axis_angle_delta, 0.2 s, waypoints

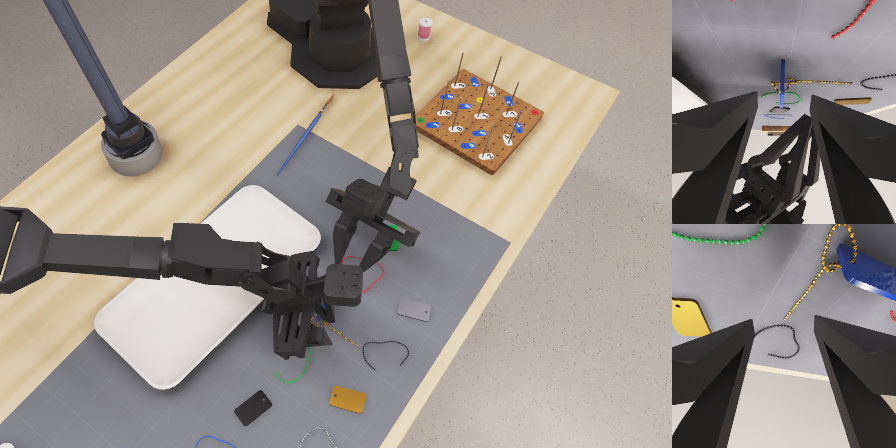R 517 12 49, 38 31 -87, -64 76 -1, 35. L 461 104 51, 19 -76 -62, 97 22 3, 31. Camera 768 -226 885, -38 38 -84, 69 73 1

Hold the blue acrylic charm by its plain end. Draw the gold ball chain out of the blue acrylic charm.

right position: 0.3 0.5 -0.8; rotation: -0.70 0.68 -0.22 0.3; gripper: 2.5
left position: 0.3 -0.7 -0.7; rotation: -0.65 0.71 0.25 0.9; gripper: 2.2
